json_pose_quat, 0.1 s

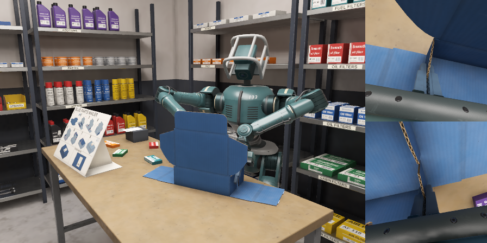R 484 -118 854, -15 0 -99, -1 -100 0, 2. L 573 127 849, 64 0 -77, -1 -100 -1, 2. Base. Camera 1593 477 1303, -85 -48 -20, -49 87 -1
{"right": {"position": [0.484, -0.118, 0.854], "rotation": [0.001, -0.997, 0.007, 0.077], "gripper": 0.002}, "left": {"position": [0.573, 0.127, 0.849], "rotation": [0.003, -0.940, 0.004, -0.340], "gripper": 0.002}, "base": [0.000, 0.000, 0.000]}

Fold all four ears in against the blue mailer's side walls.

{"right": {"position": [0.484, -0.118, 0.853], "rotation": [0.000, -0.997, 0.007, 0.080], "gripper": 0.000}, "left": {"position": [0.575, 0.128, 0.843], "rotation": [0.008, -0.937, 0.005, -0.349], "gripper": 0.000}}
